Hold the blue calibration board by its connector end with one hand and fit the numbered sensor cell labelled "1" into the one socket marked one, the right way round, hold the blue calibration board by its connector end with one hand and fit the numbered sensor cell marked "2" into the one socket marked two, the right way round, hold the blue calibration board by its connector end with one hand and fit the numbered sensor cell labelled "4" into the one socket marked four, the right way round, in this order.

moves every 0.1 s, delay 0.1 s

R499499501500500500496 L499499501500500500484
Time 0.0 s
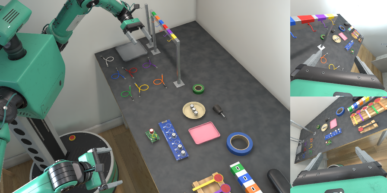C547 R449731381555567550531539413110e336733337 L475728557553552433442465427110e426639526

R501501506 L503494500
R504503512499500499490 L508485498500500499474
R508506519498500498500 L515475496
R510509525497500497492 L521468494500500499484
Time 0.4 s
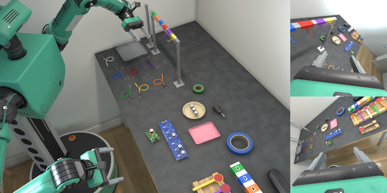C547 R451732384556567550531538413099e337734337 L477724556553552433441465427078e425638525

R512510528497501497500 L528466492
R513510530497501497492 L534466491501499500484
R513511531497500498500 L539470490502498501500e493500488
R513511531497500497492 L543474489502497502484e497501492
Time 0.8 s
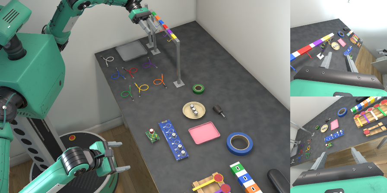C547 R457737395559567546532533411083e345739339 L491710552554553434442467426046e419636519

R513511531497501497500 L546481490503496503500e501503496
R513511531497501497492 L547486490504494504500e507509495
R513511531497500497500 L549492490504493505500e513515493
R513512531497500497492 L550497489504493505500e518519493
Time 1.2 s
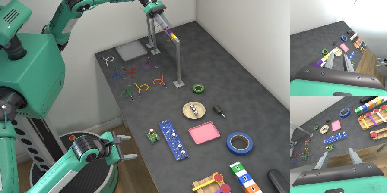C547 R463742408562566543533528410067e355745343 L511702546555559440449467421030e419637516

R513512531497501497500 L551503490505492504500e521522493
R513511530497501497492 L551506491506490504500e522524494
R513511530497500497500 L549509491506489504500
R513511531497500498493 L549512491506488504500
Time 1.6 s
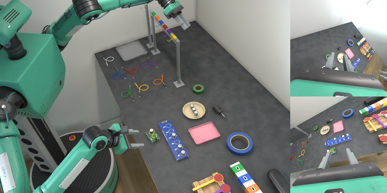C547 R470748421565565539533522408051e365751349 L533703540557567452461471413030e426646513

R513512530497501498500 L549514492507488503500
R513512530497501497493 L549516491508487501500
R512512530497500497500 L549517491509485499500
R512512530497500497494 L548517490510484498500
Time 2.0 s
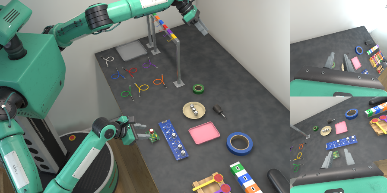C547 R476753433567565536533517407037e375756356 L555710535561574471479479404030e436659510

R513513530497500497500 L547517490511484495500
R512513530497500497494 L546519489512483492500
R512514530497501497500 L544520487512483488500
R512514529497501498496 L541520486513485484500
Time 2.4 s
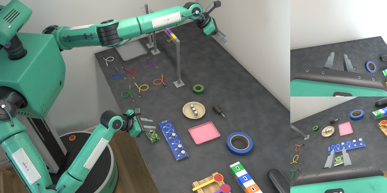C547 R482759446570564533534511406025e384761366 L575717529571571498501496400030e444677508

R512515528497501498500 L536521484514488481500
R512516528497500497500 L531522481514492478500
R511518527497500497500 L525523477514497476500
R510520526497500498500 L519525474515503474500
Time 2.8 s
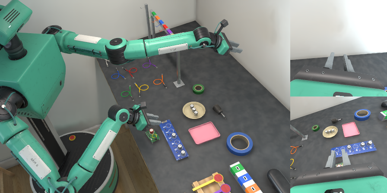C547 R488767458572563529533506406021e391766376 L590726520586546521518512402030e448700506

R510520524497501498500 L513526472514508476500
R509519522498501498500 L507524473513511479500
R507516519498500498500 L502521475511511483500
R506513516498500498500 L498520476510512486500
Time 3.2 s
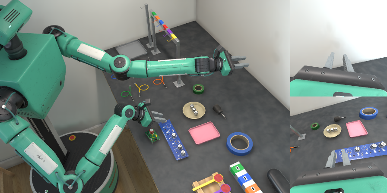C547 R493775467574562526532502405021e395770385 L596737507598512515512524404030e448725507

R503508510 L496518478508513489500
L495518479506513491500
R499499500 L494517481505513493500
L493518482503514495500
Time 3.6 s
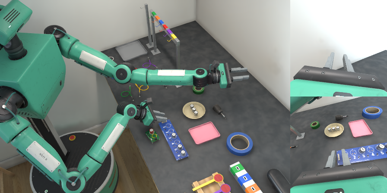C547 R495778471575562525532500405021e396772389 L595745497600497498499533405030e448741515

L492516482502514497500
L491516483502515499500
L489515483501515501500
L487515483501515503500
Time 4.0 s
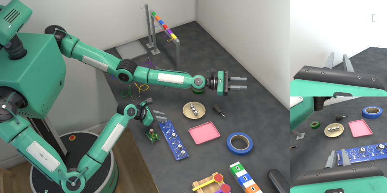C547 R495778471575562525532500405021e396772389 L593754488597495477480535409030e450749527

L483516481502516506500
L478518480503518510500
L470519477505519515500e499512532
L462519476509519520500e495515523
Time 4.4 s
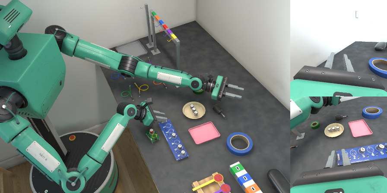C547 R495778471575562525532500405021e396772389 L586762480589507455455534417030e451752540

L457516480513517523500e496510519
L456511487514515524500e501499517
L455511495515512526500e504492515
L453510502517510527500
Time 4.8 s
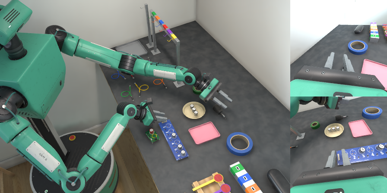C547 R495778471575562525532500405021e396772389 L568771474568544442428528437030e450757549

L453509507517509526500
L454508512517507525500
L456507515516505524500
L458505517515503521500
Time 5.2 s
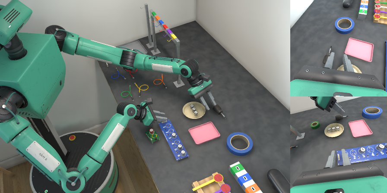C547 R495778471575562525532500405021e396772389 L549776478539579452414512450030e452753555

L463505516514502518500e505489502
L470503514512502515500e505488501
L481500510507501509500e504492500
L491498504503501504500e501497497
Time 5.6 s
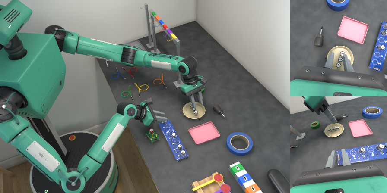C547 R495778471575562525532500405021e396772389 L535779485518593468411501453030e454750557

hold
hold
hold
hold
hold
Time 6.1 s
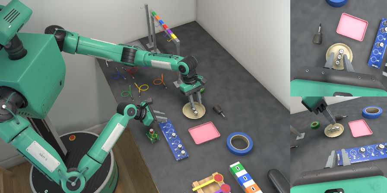C547 R495778471575562525532500405021e396772389 L534779486516594470411500454030e454749557

R498498500 L498497500
hold
hold
hold
R498503501 L497504500
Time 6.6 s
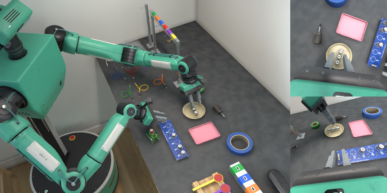C547 R495778471575562525532500405021e396772389 L534778486516594470411500454030e454749557

R497508502 L494510501500499500500
R496512503500499500500 L493515501
R496513503 L494516501500499500500
R496513501 L496515500
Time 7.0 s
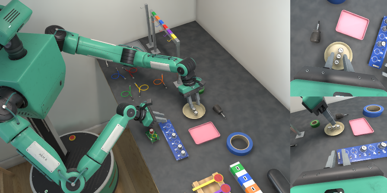C547 R494781472574562526533500406021e395774389 L533782486516594470412500453030e452752558

R498511500 L498513500
R499508500 L499509500
R499505500 L499506500
R499502500 L499503500
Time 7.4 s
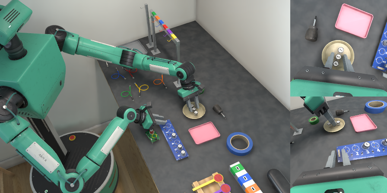C547 R493786472574562526533500406021e393776390 L532788486516594470412500453030e451755558

hold
hold
R499499500500500500479 L499498500500500500470
hold
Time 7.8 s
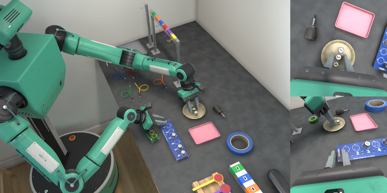C547 R493787472574562526533500406021e393776390 L532789486516594470412500453030e451756558

hold
hold
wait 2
L499493500
L498486500500501499500
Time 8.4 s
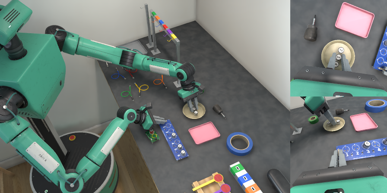C547 R493787472574562526533500406004e393776390 L532789486516594470412500453019e451756558

L497481499502506498500
L495480497505512498500
L493484495508521497500
L491491493510527496500e508483494
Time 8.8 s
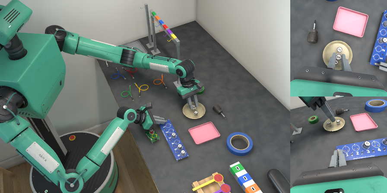C547 R493787472574562526533500406004e393776390 L531784486516594471409502458019e452752558

L490494493511530496500
L490495494510531497500
L489495493510532498500
L489495493510532498500
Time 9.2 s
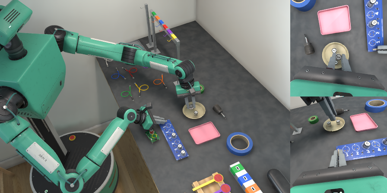C547 R493787472574562526533500406004e393776390 L527780483510597480401511505019e455746555

L489495492509531499500
L489496492508531500500
L489496493508532500500
L489497493508532501500
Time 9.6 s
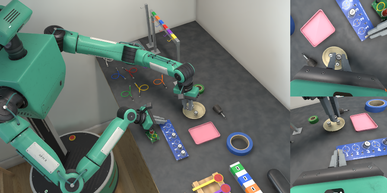C547 R493787472574562526533500406004e393776390 L523778479505599489415510551019e457742551

L489497491507532502500e503486485
L488498491507532503500e503485485
L488498492507532503500
L487500491506532504500
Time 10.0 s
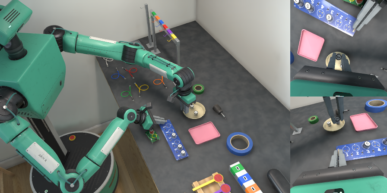C547 R493787472574562526533500406004e393776390 L519778476500600499449501586019e458736546

L487500491505532505500
L486501491505532506500
L486501491505532506500
L486501490504532507500
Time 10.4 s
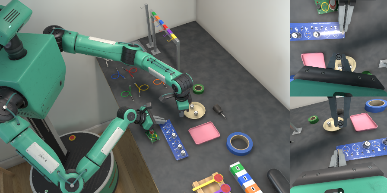C547 R493787472574562526533500406004e393776390 L513778472494599508495491599019e458734539

L486502490504531508500
L485503490503531508500
L485503490503531509500
L485502490503531510500
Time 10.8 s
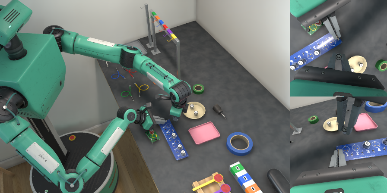C547 R493787472574562526533500406004e393776390 L507779468489598518542488590019e457732532

L486502490502530510500
L488502491501526509500e496493481
L490502493501521508500
L492501495501516507500
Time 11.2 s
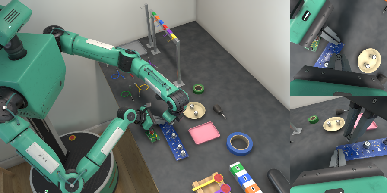C547 R493787472574562526533500406004e393776390 L502781464485595526575494566019e455730524

L494500498500509504500
hold
hold
L499499501500500500500
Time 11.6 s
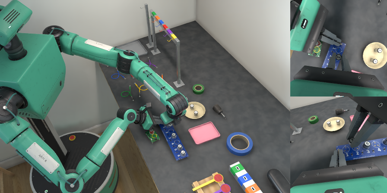C547 R493787472574562526533500406004e393776390 L500781462483594530586500550019e454729521

hold
L498499501
L497500504
L495501507499501499500
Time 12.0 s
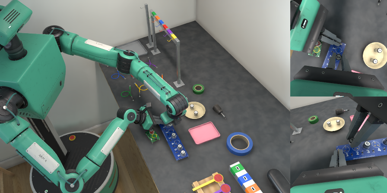C547 R493787472574562526533500406004e393776390 L500781462483594530586500550019e454729521

L493503510e504503516
L493504512e505499515
L495504509500500500500e503499509
L497504504
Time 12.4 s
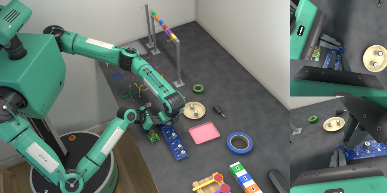C547 R493787472574562526533500406004e393776390 L498783465484594529587499549019e456730528

L498504501
L499504500
L499503500
L499502501
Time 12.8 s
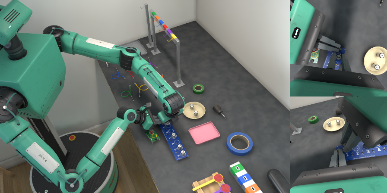C547 R493787472574562526533500406004e393776390 L497785467484594529587500549019e456731529

L499502501
L499502501
L499502501
L499501501
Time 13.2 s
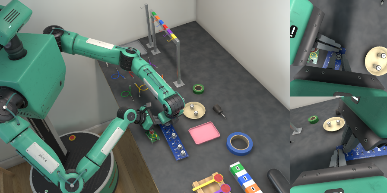C547 R493787472574562526533500406004e393776390 L497786467484594529587500549019e456732529

L499501501
L499502501
L499503501
L499503501
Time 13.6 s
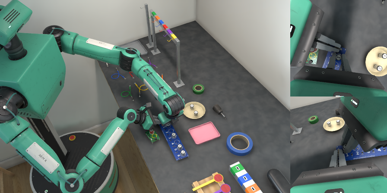C547 R493787472574562526533500406004e393776390 L497788467484594529587500549019e456732529

L499504501
L499505501
L499506501
L499507501
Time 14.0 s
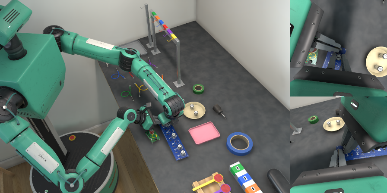C547 R493787472574562526533500406004e393776390 L497788467484594530587500550019e456732529

hold
hold
hold
L499505501
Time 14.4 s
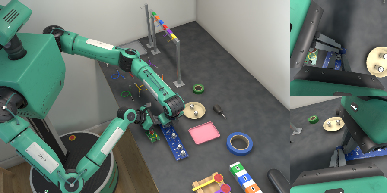C547 R493787472574562526533500406004e393776390 L497789467484594530587500550019e456733529

L499504501
L499505501
L499506502
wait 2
L499502501
L499499501500501500510
L499498500500501500508
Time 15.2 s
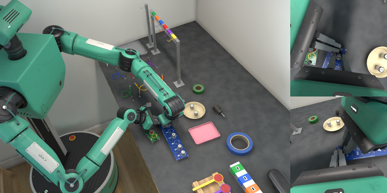C547 R493787472574562526533500406004e393776390 L497789467483594530587500550019e456733528

hold
hold
hold
hold
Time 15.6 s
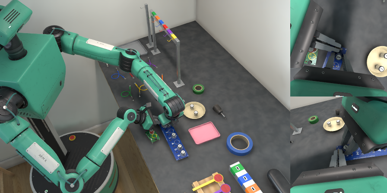C547 R493787472574562526533500406004e393776390 L497789467484594530587500549027e456733528

hold
hold
L498500501
L498500502
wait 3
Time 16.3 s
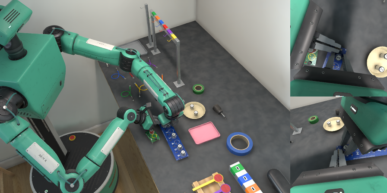C547 R493787472574562526533500406004e393776390 L497789467484594530587500549027e456733529

L499493500
L499487501
L502480502498502498500
L507477505497506497500e506483508
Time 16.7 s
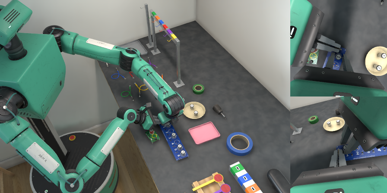C547 R493787472574562526533500406004e393776390 L497786467484594530587500549027e456732529

L518478509494516493500e507481520
L529484514491525490500e507486530
L535489518493530489500
L538491518498532489503
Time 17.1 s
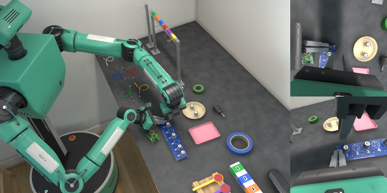C547 R493787472574562526533500406004e393776390 L507778471502598521597493523027e459726538

L538496517506532493500
L536501517514530497500
L533504515519526501500
L529506513520521503500
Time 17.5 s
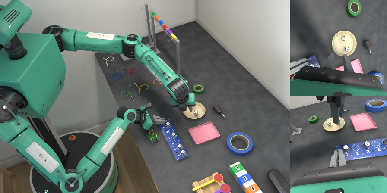C547 R493787472574562526533500406004e393776390 L524778478520594527596487476030e460721542

L523506511518517503500
L517503508514512503500
L509501505508507502500
hold
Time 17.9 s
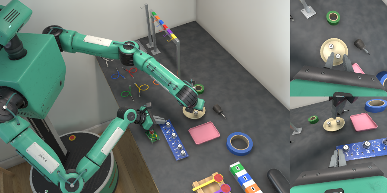C547 R493787472574562526533500406004e393776390 L534780482523587543588500453030e457720526

hold
L498499501
L498500501
L498505501500499499500
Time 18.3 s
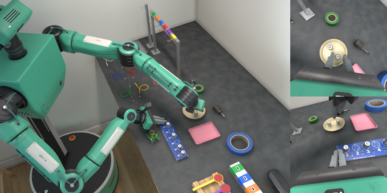C547 R493787472574562526533500406004e393776390 L534780482523587544588500452030e457720525

L498512501
L498516501
L498516501500499500500
L498512501
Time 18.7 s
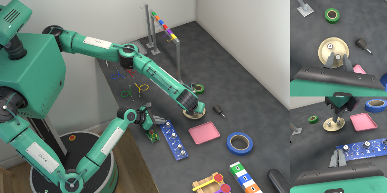C547 R493787472574562526533500406004e393776390 L534786482524587544588500453030e456723524

L498508500
L498503501
hold
hold
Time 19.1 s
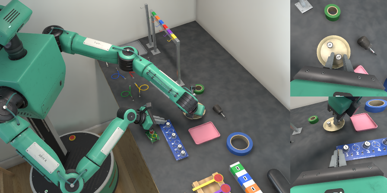C547 R493787472574562526533500406004e393776390 L534789482523587544589500454030e455725522

L498499501500500500471
hold
hold
hold
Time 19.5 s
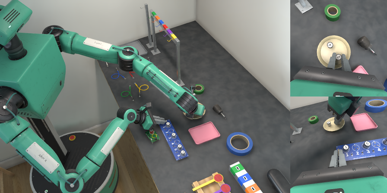C547 R493787472574562526533500406004e393776390 L534789482523587544589500454019e455725522

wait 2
L499492501
L498485501499499499500
L496480500496494497500
L494480499492487496500e504488508
